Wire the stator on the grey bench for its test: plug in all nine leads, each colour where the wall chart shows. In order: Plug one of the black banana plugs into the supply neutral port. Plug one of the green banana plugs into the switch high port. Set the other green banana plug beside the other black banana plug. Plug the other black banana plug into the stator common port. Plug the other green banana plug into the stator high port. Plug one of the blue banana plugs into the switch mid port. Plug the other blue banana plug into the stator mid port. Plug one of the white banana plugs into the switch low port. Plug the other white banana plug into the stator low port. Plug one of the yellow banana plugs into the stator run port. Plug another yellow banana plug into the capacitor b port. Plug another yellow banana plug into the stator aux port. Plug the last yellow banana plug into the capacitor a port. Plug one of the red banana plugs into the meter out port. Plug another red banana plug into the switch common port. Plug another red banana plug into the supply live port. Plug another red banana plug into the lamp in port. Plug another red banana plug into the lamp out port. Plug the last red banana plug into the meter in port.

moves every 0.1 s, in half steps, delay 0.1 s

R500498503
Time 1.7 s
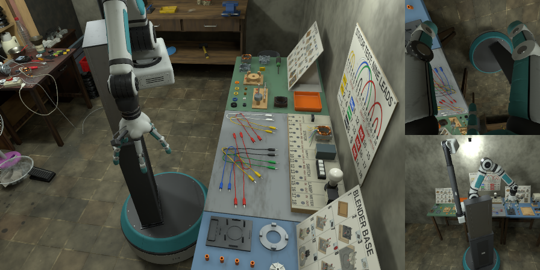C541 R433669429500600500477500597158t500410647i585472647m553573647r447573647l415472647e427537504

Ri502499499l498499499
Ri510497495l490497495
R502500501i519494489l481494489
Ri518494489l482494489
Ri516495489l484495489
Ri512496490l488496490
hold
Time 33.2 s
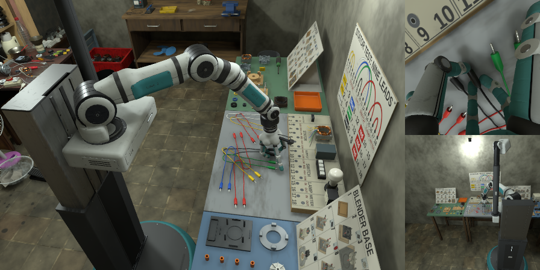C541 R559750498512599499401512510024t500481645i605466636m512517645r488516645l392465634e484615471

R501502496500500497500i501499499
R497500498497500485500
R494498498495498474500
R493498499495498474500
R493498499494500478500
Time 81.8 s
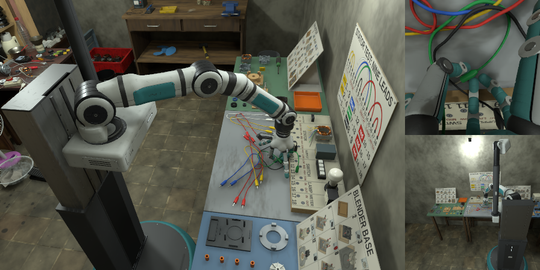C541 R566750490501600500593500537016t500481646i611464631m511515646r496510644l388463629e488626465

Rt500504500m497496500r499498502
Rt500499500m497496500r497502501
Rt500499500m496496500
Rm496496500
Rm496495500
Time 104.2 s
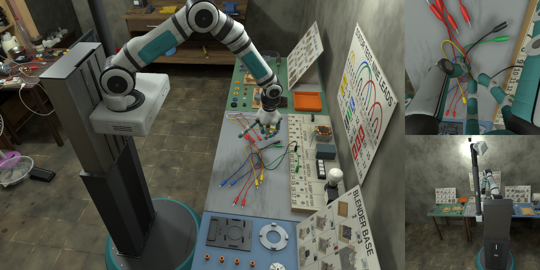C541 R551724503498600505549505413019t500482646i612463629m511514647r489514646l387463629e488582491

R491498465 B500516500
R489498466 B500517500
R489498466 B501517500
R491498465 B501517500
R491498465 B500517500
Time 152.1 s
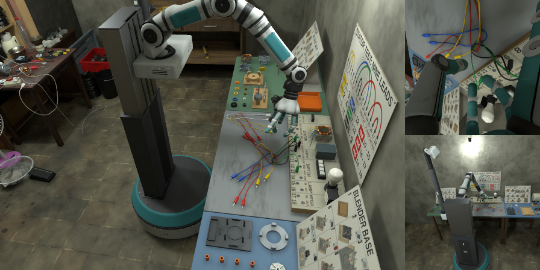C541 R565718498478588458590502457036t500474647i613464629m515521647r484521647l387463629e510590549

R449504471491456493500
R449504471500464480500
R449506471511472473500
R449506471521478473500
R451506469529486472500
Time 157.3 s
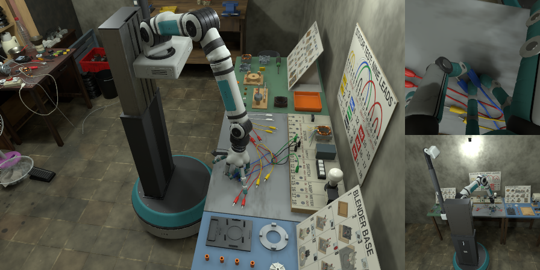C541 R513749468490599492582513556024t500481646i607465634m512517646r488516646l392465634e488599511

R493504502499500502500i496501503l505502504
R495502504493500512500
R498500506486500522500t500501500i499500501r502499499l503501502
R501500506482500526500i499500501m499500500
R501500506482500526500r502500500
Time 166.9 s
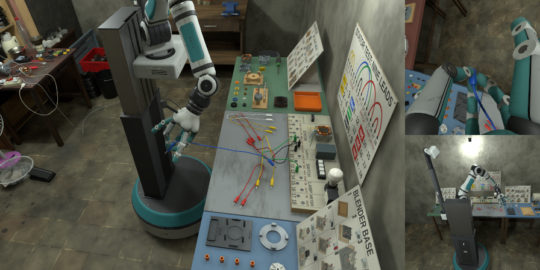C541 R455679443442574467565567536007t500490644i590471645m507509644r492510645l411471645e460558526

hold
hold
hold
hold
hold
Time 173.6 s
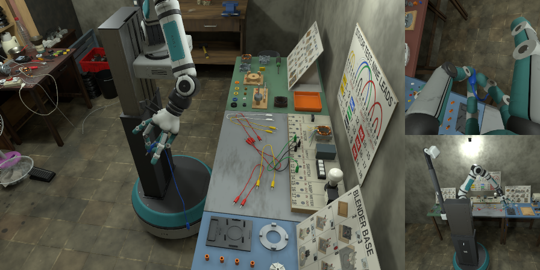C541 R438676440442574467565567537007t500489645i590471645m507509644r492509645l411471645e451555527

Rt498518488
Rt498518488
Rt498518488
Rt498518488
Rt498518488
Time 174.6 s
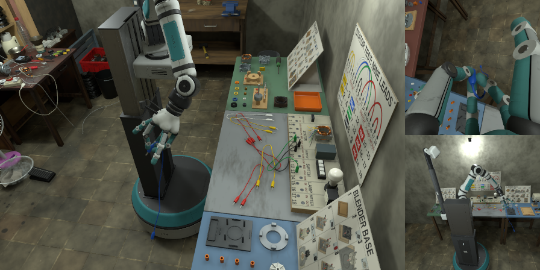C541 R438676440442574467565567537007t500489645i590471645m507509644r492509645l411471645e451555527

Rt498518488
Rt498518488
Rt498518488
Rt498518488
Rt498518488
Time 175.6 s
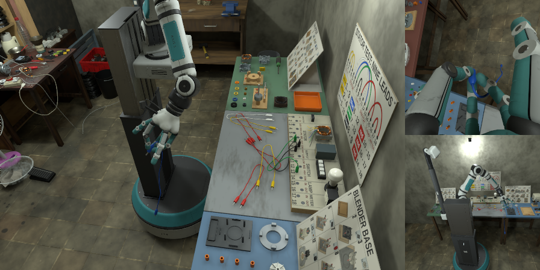C541 R438676440442574467565567537007t500489645i590471645m507509644r492509645l411471645e451555527

Rt498519488
Rt498519488
Rt498519487
Rt498519487
Rt498519487
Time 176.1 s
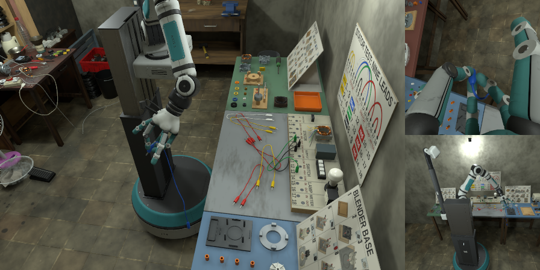C541 R438676440442574467565567537007t500489645i590471645m507509644r492509645l411471645e451555527

Rt498519487
Rt498519487
Rt497519487m488487488
Rt497519487
Rt497519487
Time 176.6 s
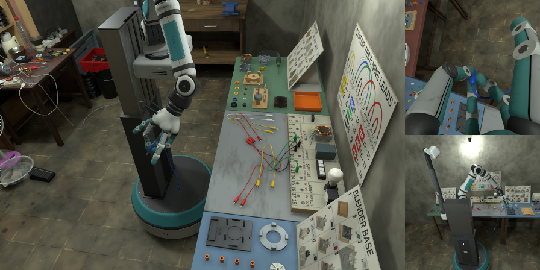C541 R438676440442574467565567537007t500489645i590471645m508509644r492509645l411471645e451555527

Rt497519487
Rt497519487
Rt497519487
Rt497519487
Rt497519486
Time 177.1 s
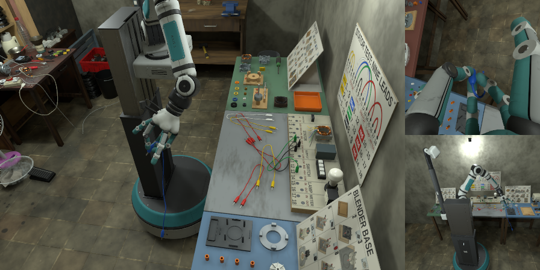C541 R438676440442574467565567537007t500489645i590471645m508509644r492509645l411471645e451555527

Rt497519486
Rt497519486
Rt497519487
Rt497519487
Rt497519487
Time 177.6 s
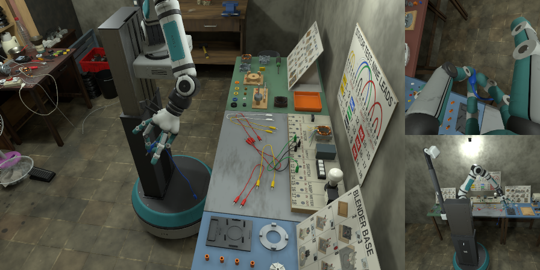C541 R438676440442574467565567537007t500490645i590471645m508509644r492509645l411471645e451555527

Rt497519487
Rt497519487
Rt497519487
Rt497519487
Rt497519487
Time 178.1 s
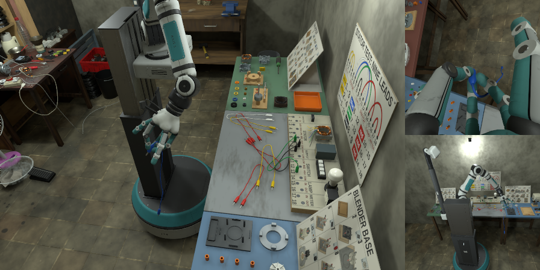C541 R438676440442574467565567537007t500490645i590471645m508509644r492509645l411471645e451555527

Rt497519487
Rt497519487
Rt497519487
Rt497519487
Rt497519487
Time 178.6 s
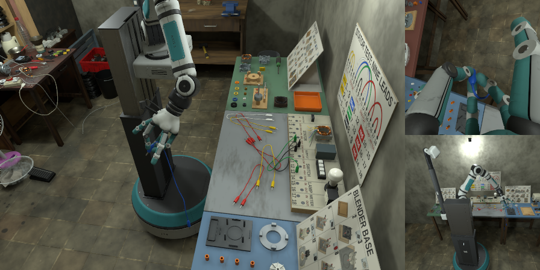C541 R438676440442574467565567537007t500489645i590471645m508509644r492509645l411471645e451555527

Rt497519487
Rt497519487
Rt497519487
Rt497519487
Rt497519487
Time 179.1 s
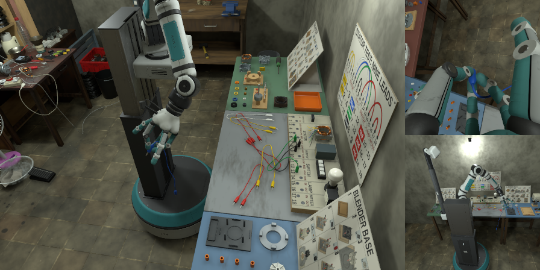C541 R438676440442574467565567537007t500489645i590471645m508509644r492509645l411471645e451555527

Rt497519487
Rt497519487
Rt497519487
Rt497519487
Rt497519487
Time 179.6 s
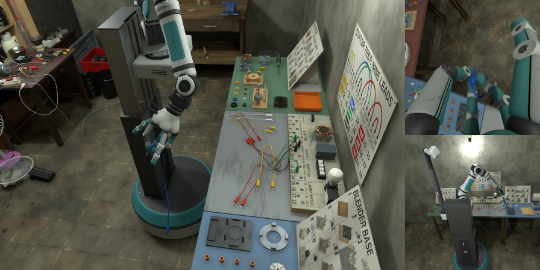C541 R438676440442574467565567537007t500489645i590471645m508509644r492509645l411471645e451555527

Rt497519487
Rt497519487
Rt497519487
Rt497519487
Rt497519487
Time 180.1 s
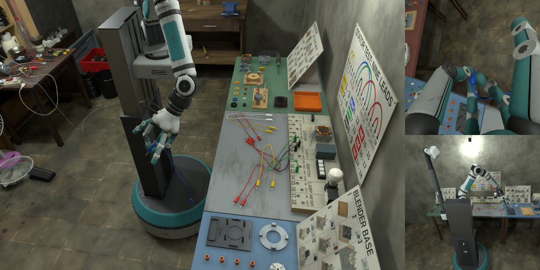C541 R438676440442574467565567537007t500490645i590471645m508509644r492509645l411471645e451555527

Rt497519487
Rt497519487
Rt497519487
Rt497519487
Rt497519487
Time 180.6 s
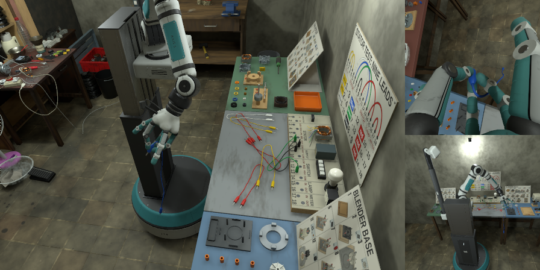C541 R438676440442574467565567537007t500489645i590471645m508509644r492509645l411471645e451555527

Rt497519487
Rt497519487
Rt497519487
Rt497519487
Rt497519487
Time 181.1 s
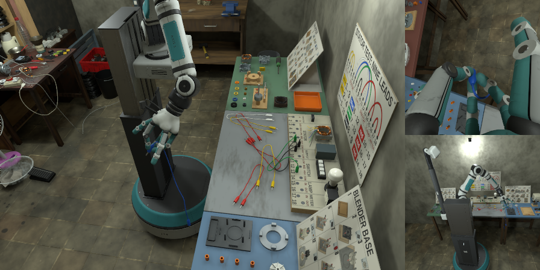C541 R438676440442574467565567537007t500490645i590471645m508509644r492509645l411471645e451555527

Rt497519487
Rt497519486
Rt497519486
Rt497519486
Rt497519487m487488489
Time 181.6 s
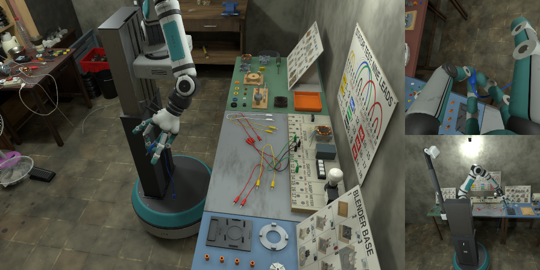C541 R438676440442574467565567537007t500490645i590471645m508509644r492509645l411471645e451555527

Rt497519487
Rt497519487
Rt497519487
Rt497519487
Rt497519487
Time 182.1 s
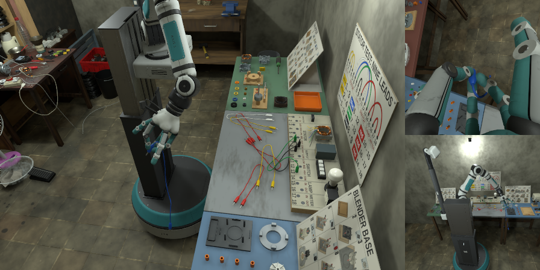C541 R438676440442574467565567537007t500490645i590471645m508509644r492509645l411471645e451555527

Rt497519487
Rt497519487
Rt497519487
Rt497519487
Rt497519487
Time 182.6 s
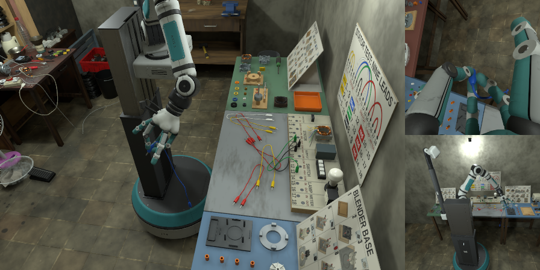C541 R438676440442574467565567537007t500490645i590471645m508509644r492509645l411471645e451555527

Rt497519487
Rt497519487
Rt497519486
Rt497519486
Rt497519487
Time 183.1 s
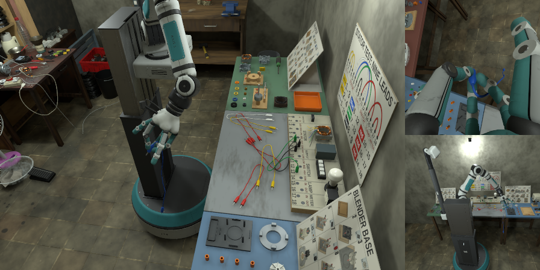C541 R438676440442574467565567537007t500490645i590471645m508509644r492509645l411471645e451555527

Rt497519487
Rt497519487
Rt497519487
Rt497519487
Rt497519487
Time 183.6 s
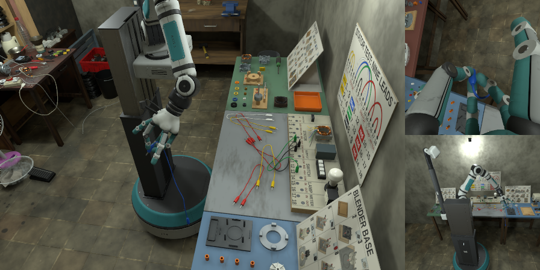C541 R438676440442574467565567537007t500490645i590471645m508509644r492509645l411471645e451555527

Rt497519486
Rt497519486
Rt497519486
Rt497519487
Rt497519487
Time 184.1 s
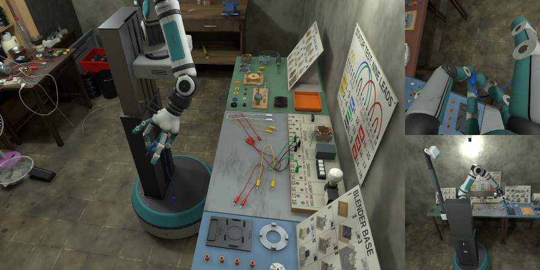C541 R438676440442574467565567537007t500490645i590471645m508509644r492509645l411471645e451555527

Rt497519487
Rt497519487
Rt497519487
Rt497519487
Rt497519487
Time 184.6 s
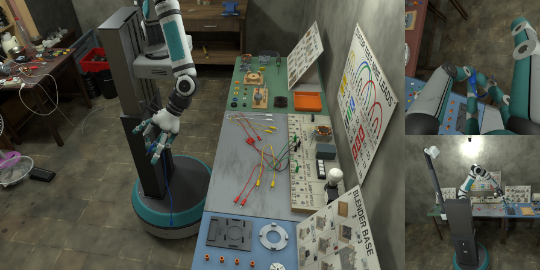C541 R438676440442574467565567537007t500490645i590471645m508509644r492509645l411471645e451555527

Rt497519486r516482484
Rt497519486
Rt497519487
Rt497519487
Rt497519486
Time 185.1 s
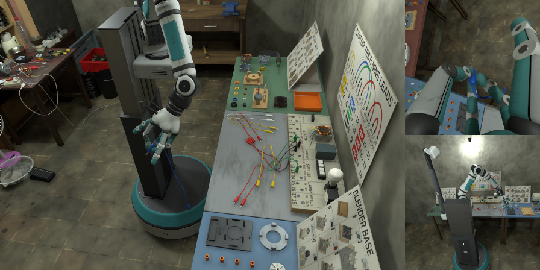C541 R438676440442574467565567537007t500490645i590471645m508509644r492510645l411471645e451555527

Rt497519486
Rt497519486
Rt497519486
Rt497519486
Rt497519486
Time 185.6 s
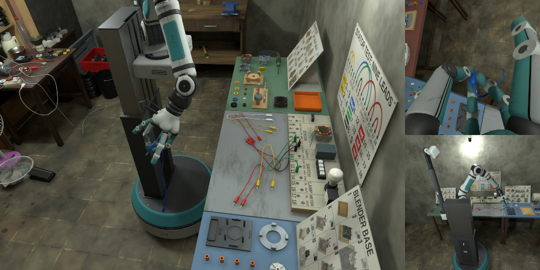C541 R438676440442574467565567537007t500490644i590471645m508509644r492510645l411471645e451555527

Rt497519486
Rt497519487
Rt497519487
Rt497519486
Rt497519486
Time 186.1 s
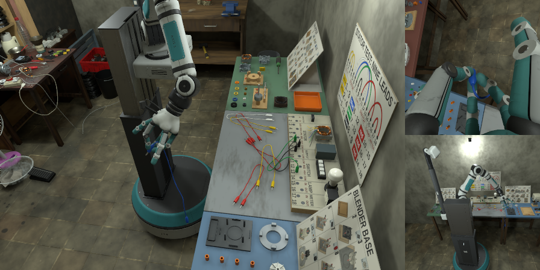C541 R438676440442574467565567537007t500490645i590471645m508509644r492510645l411471645e451555527

Rt497519486
R499496504t497519486
R501480508501500496500t497519486
R503462512504500488500t497519487
R505440519508502483500t497519487
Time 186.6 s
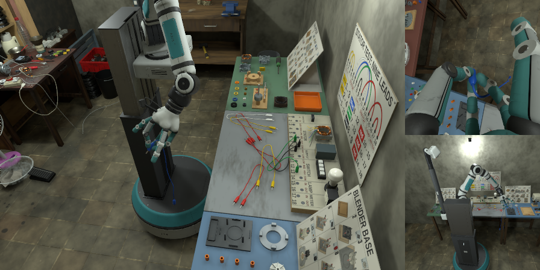C541 R439674441444576467566565537007t500490644i590471645m508509644r492510645l411471645e451554528

R506424525509502479500t497519487
R508408529511502476500t497519487
R510398533512502474500t497519486
R511392534514502473500t497519486
R515392537515502471500t497519486
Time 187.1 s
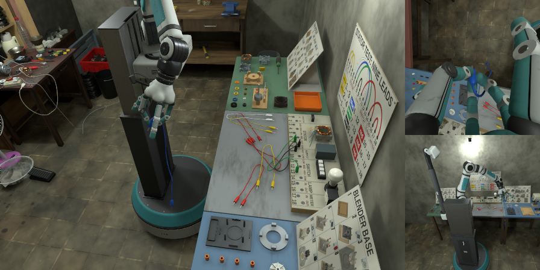C541 R441651448461589476579546541007t500490645i590471645m508509644r492510645l411471645e443544545

R529400541515502471500t497519487r516481483
R544412547518502471500t497519487
R564434555519502469500t497519487
R577458560517504468500t497519487
R584480558517504468500t497519487
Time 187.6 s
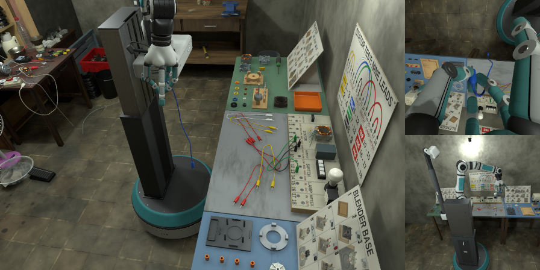C541 R454629461487599489588516544007t500490645i590471645m508509644r492510645l411471645e438539562

R584496555515504471500t497519487
R588502556512504479500t497519486
R594504558507504488500t497519486
R597506561t497519486
R597506561t497519487
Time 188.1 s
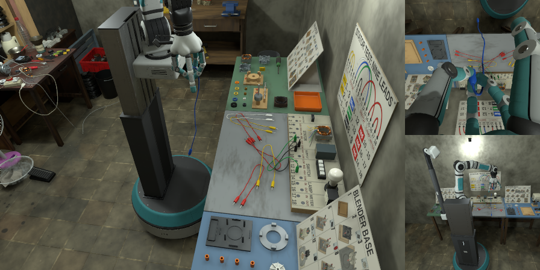C541 R479628477506600498591495541007t500490644i590471645m508509644r493509645l411471645e437538568

R597516555t497519487
R594530545t497519487
R587552525t497519487
R578574505t497519487
R562590482t497519487
